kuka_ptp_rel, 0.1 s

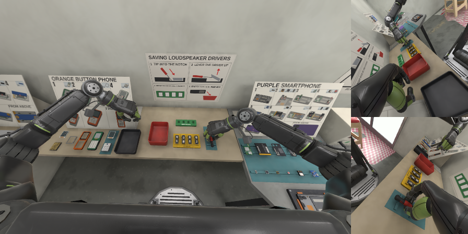R joints 44 55 -62 101 94 -60 -58, 405 -186 26, 2 0 -100, 2 100 0, 9, tips 15 34 124, 24 58 125, 6 58 125, -10 41 58, -22 41 53. L joints 48 54 -48 95 100 -78 -60, 447 231 118, 1 -1 -100, -2 100 -1, 2, tips 18 -35 106, 18 -59 108, 6 -43 74, -10 -40 66, -22 -39 60. Torso joints 442. Base. Camera 98 2 604, 62 2 -79, 3 -100 0

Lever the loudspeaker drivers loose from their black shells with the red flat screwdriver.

R: PTP_REL {A1 -0.18, A2 -0.12, A3 -0.06, A4 -0.24, A5 -0.07, A6 0.17, A7 -0.23}
R: GRIP(0.0)
L: GRIP(1.7)
